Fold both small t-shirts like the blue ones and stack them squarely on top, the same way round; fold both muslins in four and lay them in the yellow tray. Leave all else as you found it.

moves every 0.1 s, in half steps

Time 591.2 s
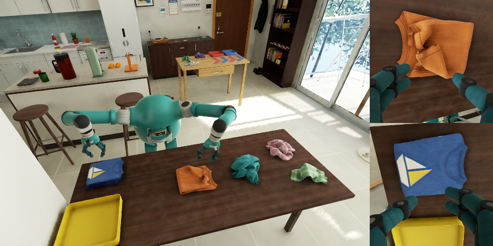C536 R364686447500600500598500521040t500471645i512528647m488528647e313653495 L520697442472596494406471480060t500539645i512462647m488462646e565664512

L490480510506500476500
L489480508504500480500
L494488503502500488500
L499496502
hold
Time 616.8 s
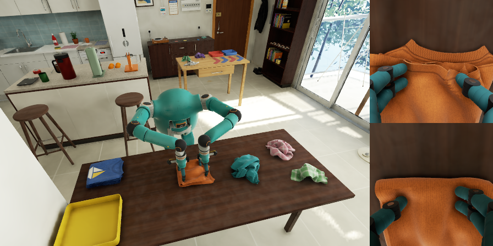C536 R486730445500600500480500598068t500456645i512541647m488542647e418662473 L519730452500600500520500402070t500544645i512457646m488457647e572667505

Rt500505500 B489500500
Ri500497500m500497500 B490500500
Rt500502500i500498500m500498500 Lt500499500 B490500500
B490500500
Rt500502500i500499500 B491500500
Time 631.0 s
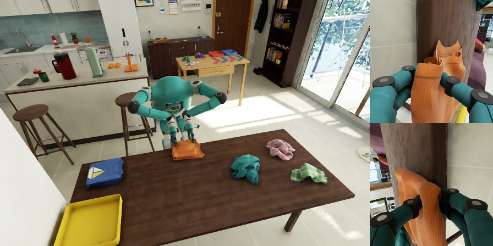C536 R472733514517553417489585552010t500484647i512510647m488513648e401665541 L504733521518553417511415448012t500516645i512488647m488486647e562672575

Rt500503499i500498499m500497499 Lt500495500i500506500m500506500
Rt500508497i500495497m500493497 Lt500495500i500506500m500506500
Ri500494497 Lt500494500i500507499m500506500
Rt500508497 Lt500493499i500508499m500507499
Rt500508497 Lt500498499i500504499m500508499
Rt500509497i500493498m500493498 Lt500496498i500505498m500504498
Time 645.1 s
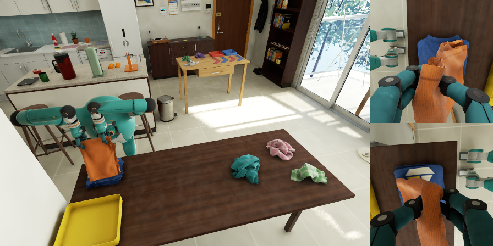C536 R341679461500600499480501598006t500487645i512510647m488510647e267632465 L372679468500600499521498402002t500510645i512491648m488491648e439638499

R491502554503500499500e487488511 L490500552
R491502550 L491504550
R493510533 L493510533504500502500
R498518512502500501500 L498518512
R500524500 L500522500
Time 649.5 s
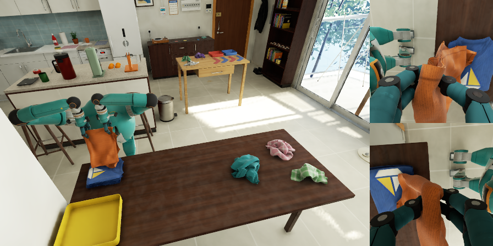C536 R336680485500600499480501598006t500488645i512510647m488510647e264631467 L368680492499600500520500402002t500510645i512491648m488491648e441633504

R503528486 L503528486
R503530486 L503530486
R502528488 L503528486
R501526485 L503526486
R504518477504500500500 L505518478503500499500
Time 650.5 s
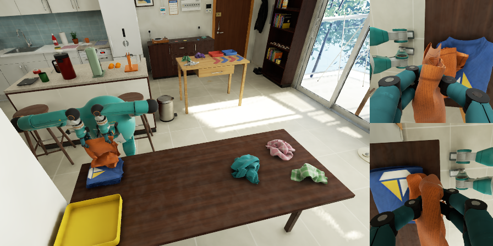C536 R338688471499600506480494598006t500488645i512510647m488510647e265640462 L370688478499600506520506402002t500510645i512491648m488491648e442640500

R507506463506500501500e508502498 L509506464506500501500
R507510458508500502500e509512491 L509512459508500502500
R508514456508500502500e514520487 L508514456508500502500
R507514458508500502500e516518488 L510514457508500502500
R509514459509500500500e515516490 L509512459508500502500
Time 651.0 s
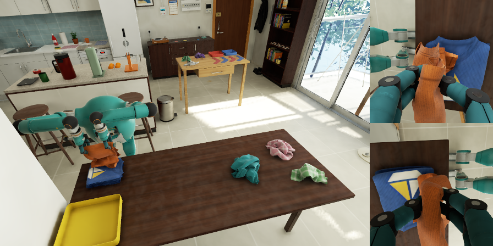C536 R341691461497599514480486597006t500488645i512510647m488510647e268643459 L373691467497599513520514403002t500510645i512491648m488491648e440644496

R508512461508500502500 L508512461508500502500
R505508475 L505508475506500501500
hold
hold
R499500502
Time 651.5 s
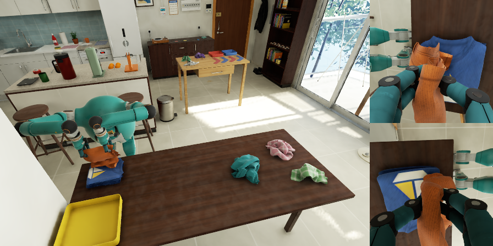C536 R342693457496599516480483596006t500488645i512510647m488510647e271645458 L374693463497598517520517404002t500510645i512491648m488491648e438646494

hold
hold
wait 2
R502514483506500501500 L504514484506500501500
R507528467512500502500 L507528467510500503500
R507536458514500503500 L509536459512500502500
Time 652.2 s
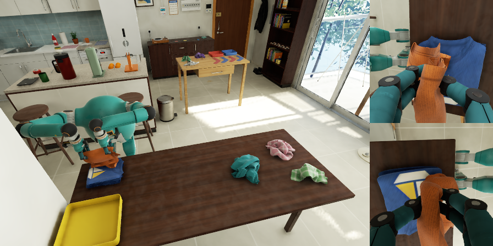C536 R342695453496598521480479596006t500488645i512510647m488510647e273647457 L374695460496598520520521404002t500510645i512491648m488491648e437649492

R508534461512500502500 L509534459512500502500t500486494
R507534463511500501500 L508534461512500502500
R507534463511500501500e528522490 L507534463512500502500
R506534464511500504500 L507532467510500503500
R505532471511500504500 L507532470510500503500
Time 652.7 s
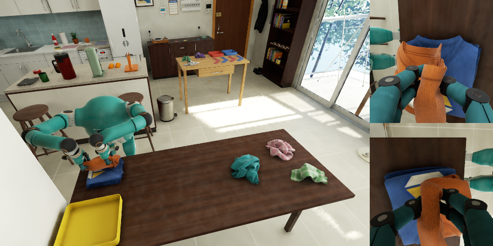C536 R344704443493594532481467592005t500488645i512510647m488510647e280655454 L376704450493595532519532407002t500510645i512491648m488491648e432656486

R506532473511500501500 L506530472511500501500
R506530473511500501500 L504532472512500502500
R506530473510500503500 L506530473512500502500
R505532475511500504500 L507530474512500502500
R503530481511500501500 L504528480510500503500
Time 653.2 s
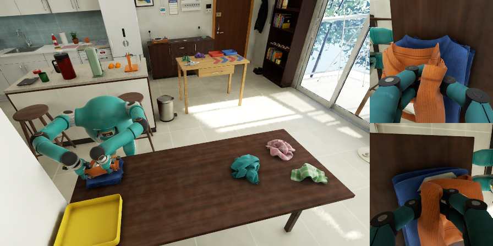C536 R346713436491590542482457588005t500488645i512510647m488510647e289662452 L378713443491590543519543412002t500510645i512491648m488491648e424663481

R502528488509500500500 L501528487508500502500
R501524489508500502500 L501526489508500502500
R500524491508500502500 L503524490506500501500e480508491
R501516494 L501516494504500500500
hold
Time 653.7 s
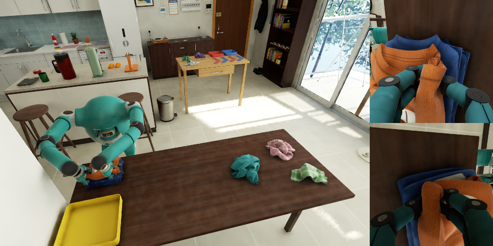C536 R346719433490587549482450585005t500488645i512510647m488510647e294668452 L378719440490587549518550415002t500510645i512491648m488491648e419667478

hold
hold
hold
hold
R501502498 L504502497
R503504495 L506504497
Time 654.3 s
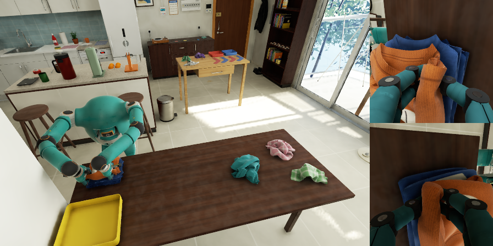C536 R346719433490587549482450585005t500488645i512510647m488510647e294668452 L379719440489587548518550415002t500510645i512491648m488491648e419667478

R504506493 L507506495
R503506495 L507506495
R500504496
hold
hold
L501500498
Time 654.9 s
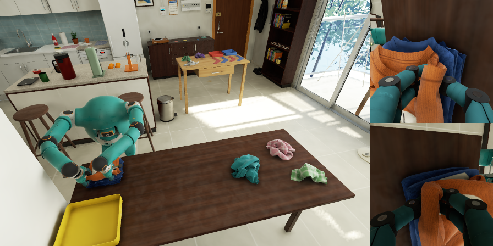C536 R347720432490587549482450585006t500488645i512510647m488511647e296669452 L380720439490587548518550415002t500510645i512491648m488491648e419668478

hold
Rt500512495i500488495
Rt500508496i500492496m500493496 Lt500490496i500511495m500509495
R501502498497500501500t500498499i500503498m500503498 L501500498498500499500t500502499i500498498m500498498
Rt500489500i500512499m500512499 Lt500513500i500487498m500487498
R499500497497500501500t500487501i500514500m500514500 L501500498496500500500t500516500i500484498m500485499
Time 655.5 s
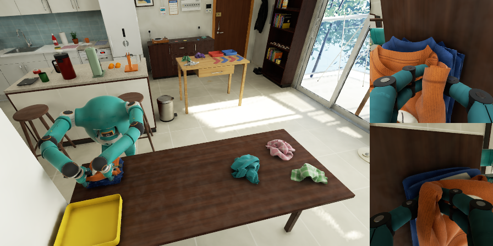C536 R347720432490587548482451586016t500483644i512516646m488517646e296669452 L380720439490587548518549415014t500516645i512485647m488485646e419667478

R499498497496500498500t500487501i500514500m500513500 L501500498t500516500i500484499m500484500
R501500498496500498500t500488502i500507501m500507501 L501498498496500500500t500508500i500492500m500492500
R501502498496500498500t500489501i500502500m500502500 L499500497t500502500m500497500
R502502496496500500500 L500500496496500498500
R502500492494500499500t500491502m500499500 L502498492494500499500i500501500m500501500
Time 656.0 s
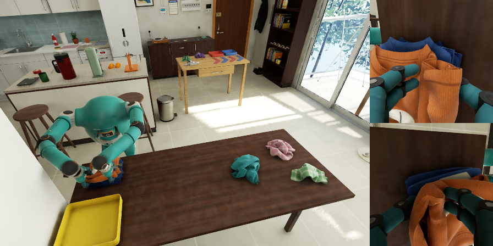C536 R347719431491589544482455587035t500473644i512525647m488526646e294668452 L380720438491589544519545413035t500527645i512474646m488474646e420667479

R502498488492500498500t500497501i500499500e500488500 L502494488489500499500
R501496485488500498500t500504500i500496499m500496499e496482500 L503494486488500498500t500499500
R504494484488500498500t500513497i500493498m500493498 L503494486489500496500t500495499i500503499m500503499
R504492484488500498500t500515496i500491498m500491498 L504494484488500498500t500494498i500504499m500504499
R504492484488500498500t500510498 L502496483488500498500t500495499
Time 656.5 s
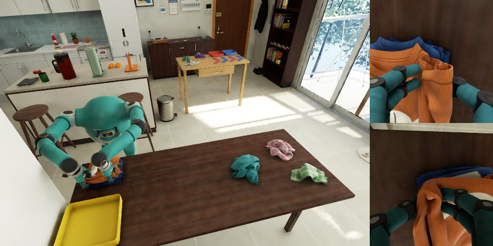C536 R348718427493594534481465592019t500482643i512519645m488519645e294665452 L381718434492594534519535408028t500522644i512477646m488477646e421664480

R502494483488500498500t500503500i500497500m500497500 L501496485488500498500t500498500i500502500m500502500
R502494483486500497500t500499502 L503494486488500498500t500501501
R503486490486500497500t500498502i500500501m500501501 L504484489486500497500i500500501
R502474496484500496500t500498501 L503474495484500496500
R500466500484500496500i500500501 L502468501484500496500m500500501
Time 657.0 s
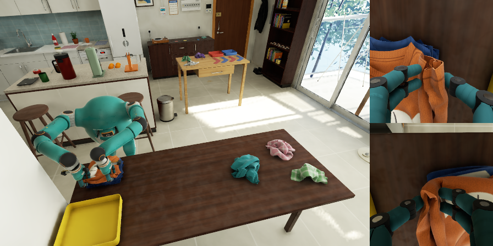C536 R349714424496598521480478596019t500482644i512518646m488518646e290661453 L382714431496598521520522405027t500522645i512478646m488479646e424660481

R500466500484500496500m500500501 L502466501483500498500
R500466500483500498500t500499501 L502466501483500498500t500502501i500498500m500498501
R500464500483500498500t500493501i500507500m500507501 L504466502484500496500t500504501i500497500m500497500
R497458514486500497500t500493501e475464509 L504458518486500497500m500497500
R491450536488500498500e463456514 L504450539488500498500
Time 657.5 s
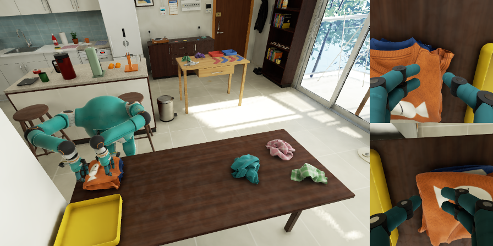C536 R348704426499600507480493598030t500476645i512523646m488523647e283653454 L383704433498600507521507402033t500525646i512476646m488476647e430653486

R491444550488500498500t500497500 L505442553488500498500
R491442554490500497500 L507444558490500497500
R492440552490500497500 L508442557490500497500
R490442552489500499500 L507442554489500499500e531462542
R490442552489500499500 L506442556489500499500
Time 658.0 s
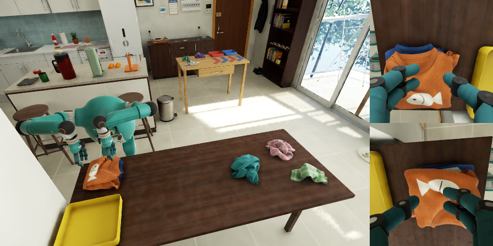C536 R345688440501600495480505598034t500474645i512525646m488525647e274642459 L384688448501600495521495402033t500526646i512475646m488475647e440643497

R490442552490500497500e479460522 L506444556490500497500
R494460536 L504460539494500499500
R497484514
L502500501
hold
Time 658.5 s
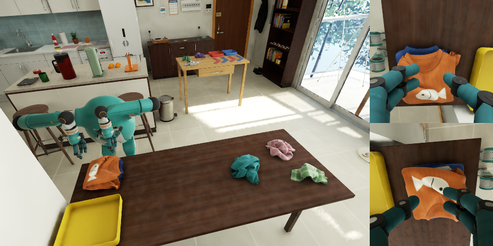C536 R344682445502600492480508598034t500474645i512525646m488525647e271637462 L385681454501600491521491403033t500526646i512475646m488475647e444638503

Rt500498500i500502500m500502500
R503506506500510500500t500490500i500511500m500510500 L506500501
R508514511500524500500t500482500i500518500m500518500 L518500501
R511520513501534498500 L527500501
R513522514503536499500i500510500 L526500503
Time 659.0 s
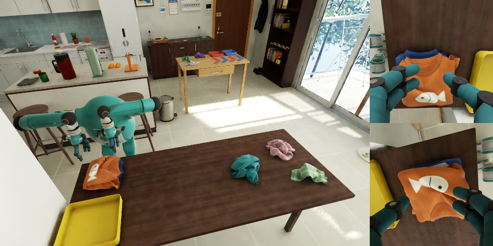C536 R346685448501600492499508600066t500458646i512540646m488541647e272637462 L389681455501600491521491403033t500526646i512475646m488475647e446639504

R510522515503536499500 L526500503
R510522515503536499500t500499500e508494502 L526500503
R510522515503536499500 L526500503
R510520515503536499500 L526500503
R511522513502536496500 L526500503
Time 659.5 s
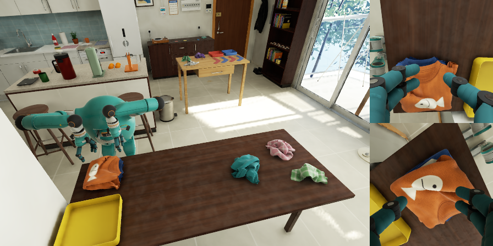C536 R348690452499600495532505595070t500456645i512542646m488543647e275637462 L396681455501600491521491403033t500526646i512475646m488475647e450640508

R511522513502536496500 L524500502
R510522515503536499500 L524500502
R510522515503536499500e511496501 L526500503
R510522515503536499500e510494503 L526500503
R510520515503536499500e508496502 L525500505
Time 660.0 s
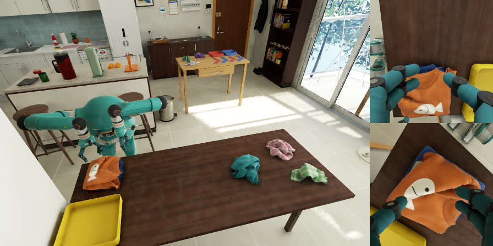C536 R351697456499600498562502578070t500456645i512543646m488543647e277636461 L403681456501600491521491403033t500526646i512475646m488475647e454642511

R511520513503536499500e507500499 L526500503
R511522513501534498500e507500499 L526500503
R510522515501534498500e509500500 L526500503
R510520515503536499500e509500500 L523500504
R507514508503526499500e503500499 L517500502
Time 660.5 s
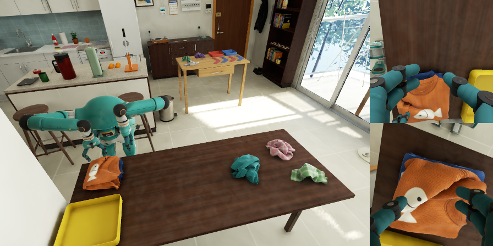C536 R354702460499600500584501554070t500456645i512543646m488543647e280636461 L410681457501600491521491403033t500526646i512475646m488475647e457643515

R503506504501510498500 L509500500
hold
hold
R501514498
R503528499
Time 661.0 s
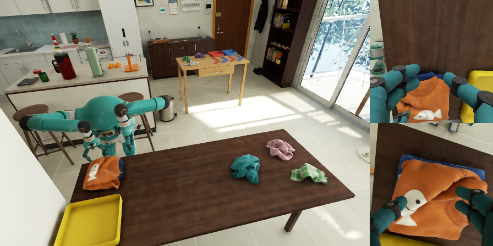C536 R354705460500600500585500553070t500456645i512543646m488543647e280637461 L410681457502600491521491403033t500526646i512475646m488475647e458643516

R500534500
R499534502
R502534501
R502534501e507510495
R500534500e506508497
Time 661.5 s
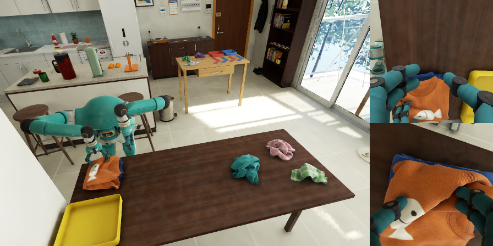C536 R355714460500600500585500553070t500456645i512543646m488543647e281641459 L410681457502600491521491403033t500526646i512475646m488475647e458643516

R500534500
R502534501
R502532501
R500534500
R500534500
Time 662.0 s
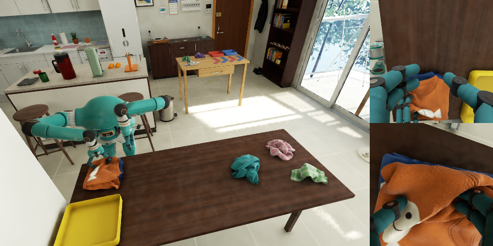C536 R355720460502600500585498553069t500456645i512542645m488542646e282644458 L410681457502600491521491403033t500526646i512475646m488475647e458643516

R496532498
R496532498i500502502
Ri500503502m500502501
R496530498
Ri500503503m500503502
hold
R496528498t500499501i500506503m500505502 Lt500502500i500498500m500498500
R496512498t500490500i500516502m500515501 Lt500511500i500489500m500489500
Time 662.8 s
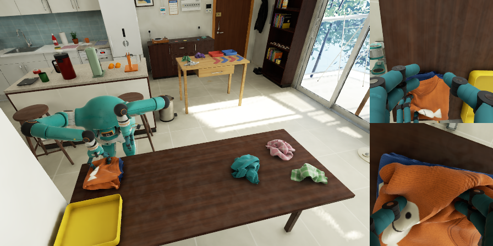C536 R355720460503600501585497553069t500455645i512542646m488542646e281645457 L410681457502600491521491403034t500526646i512475647m488475647e458644516

R498490499t500482500i500524501m500523500 Lt500519500i500481500m500481500
R500468500t500481499i500524499m500524499e510476510 Lt500525500i500475500m500475500
R502450501i500519497m500518498e506468515 Lt500524500i500475500m500475500
R502442501t500498500i500506498m500503499e501470514
R500444500t500506500m500501500e498476512
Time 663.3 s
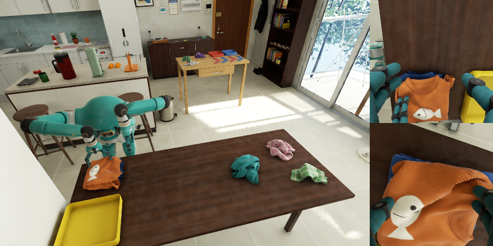C536 R355711460501600500585499553114t500436645i512568646m488567646e281640460 L410681457502600491521491403094t500556646i512445647m488445647e458643516

R497454494499488502500t500514500i500496501m500495501e493484508 L494500499t500503499
R492466489499474502500t500503500e491492504 L488500498
R489474487499466502500t500498500i500494500m500494500 L485500499
R488474484497464501500i500495500m500495500 L484500500
R488474484496464503500i500495500m500495500 L484500500
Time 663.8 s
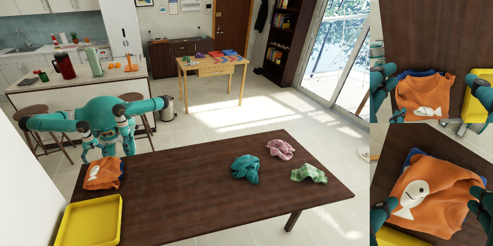C536 R353701457500600499571501571102t500442645i512561647m488560647e279638461 L407681457502600491521491403099t500559645i512442647m488442647e457643514

R490476485496464503500t500501501i500497501 L485500499
R490476485497464501500t500511501i500490501m500491501 L485500499
R488476484499464502500t500500501i500499500m500499500 L484500500
R488474484499464502500t500505500i500495500m500494500e491494504 L484500500
R489474487497464501500t500494499i500503499m500504499 L485500499
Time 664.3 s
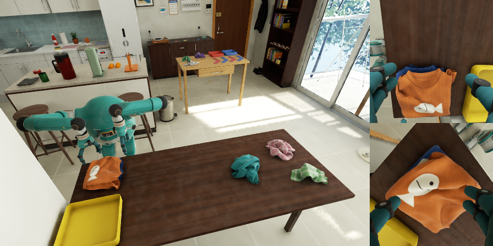C536 R350695453499600496543504590093t500445647i512556647m488555647e276638461 L403681457502600491521491403099t500559645i512442647m488442647e455642512

R489474487497464501500 L485500499
R490476485496464503500m500504500 L485502499
R490476485496464503500 L485502499
R489476487499464502500i500501500 L484500500
R488474484499466502500 L484500500e489490494
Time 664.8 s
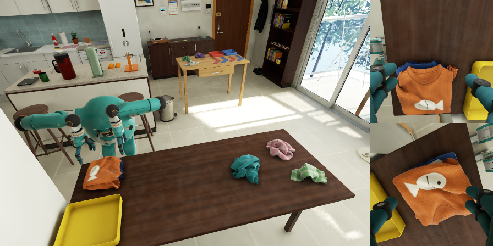C536 R347688449500600494510506599099t500441646i512557646m488558647e273638461 L399681456502600491521491403099t500559645i512442647m488442647e453642510

R488474484497466501500 L485500499
R490474485497464501500e490492506 L485500499
R489476487497464501500 L485500499
R491482491497476501500 L491500500
L496500500
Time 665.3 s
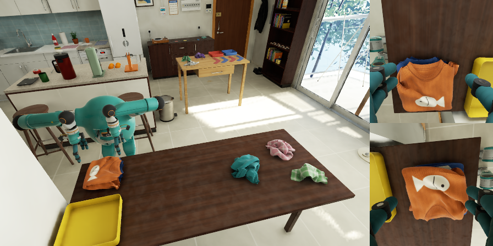C536 R344681446502600491480509598100t500441646i512558646m488558647e271637462 L395681456502600491521491403099t500559645i512442647m488442647e450640508

hold
hold
R509508509502514501500t500503500i500497500m500498500 L499506493501516498500t500495500i500502500m500501500
R516514520503528499500t500511500i500489500m500490500 L497514485503530499500t500487500i500510500m500510500
R519516524503536499500t500512500i500487500m500488500 L497518480503534499500t500487500i500511500m500511500
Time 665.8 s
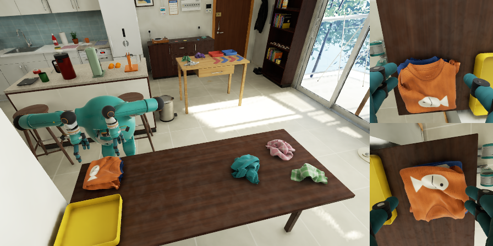C536 R346683448501600492489508599093t500445646i512555646m488555647e272637462 L395683455501600492510492401092t500554645i512445647m488444647e450641507

R519516524503536499500i500488500m500488500 L495516479503534499500i500512500m500511500
R519516524503534499500t500505500i500488500m500488500 L494514481503536499500i500512500m500511500
R516516525503534499500t500503500i500488500m500488500e514492503 L494516481503536499500t500498500i500512500m500511500
R517516523504536497500t500505500i500488500m500488500e513490505 L496518482503534499500t500496500i500512500m500512500
R519516524502536496500t500507500i500488500m500488500 L494516481503534499500t500494500i500512500m500512500
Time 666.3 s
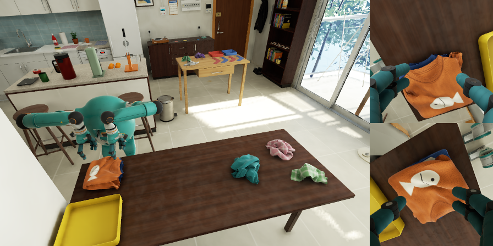C536 R350687454500600495523505597064t500455646i512536646m488537647e276635462 L393687449500600495477495403065t500544645i512463647m488462647e448645502

R519516524503534499500t500509500i500489500m500488500 L494516481503534499500t500491500i500512500m500512500
R517514523503534499500t500511500i500495500m500495500 L494516481503534499500t500488500i500505500m500505500
R517516523503534499500t500512500i500496500m500495500 L496516482503534499500t500488500i500505500m500506500
R519516524504534497500t500505500i500499500m500499500 L496514482503536499500t500499500i500502499m500502499e491508488
R519516524504534497500t500505499i500493499m500492499 L494516481503536499500t500495499i500508498m500509498e489508487
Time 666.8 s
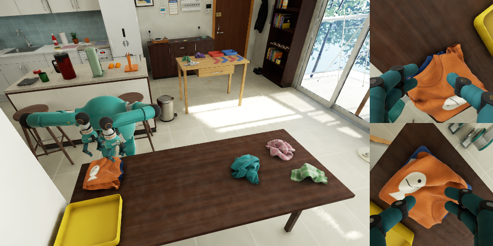C536 R355691461499600498553502585040t500469646i512526646m488527647e281634463 L392691444500600498447498415041t500531645i512473647m488473647e445648498

R519516524503534499500t500504500i500499500m500498500 L494518481503534499500t500497500i500502500m500502500e487508486
R517516523503534499500t500507499i500496499m500496499 L494516481503534499500
R517516523501536498500t500514497i500492498m500492498e515490506 L494516481502534501500t500499500i500499500m500500501
R523522517501536498500t500501500i500501500m500502500e522492505 L490524485500534500500t500492498i500506498m500507498
R531530510501534498500i500503501e530498503 L483532489500534500500t500498500i500499500m500499500
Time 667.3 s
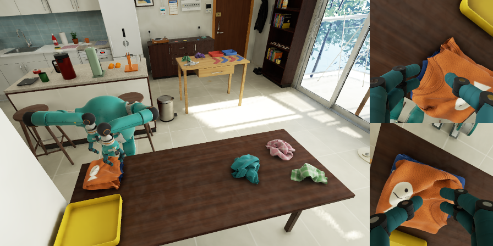C536 R360696467500600500577500563023t500480644i512520645m488519645e286632464 L390696440500600500423500436033t500527645i512477646m488477647e441651494

R534534505500534500500 L481534489500534500500t500496499i500502500m500502499
R535532503500534500500i500503501 L478534490500534500500t500502501i500496501m500496501
R534532505500534500500 L480534491500536500500
R534532505498534499500 L480534491500536500500
R533532507498534499500 L480534491499534502500
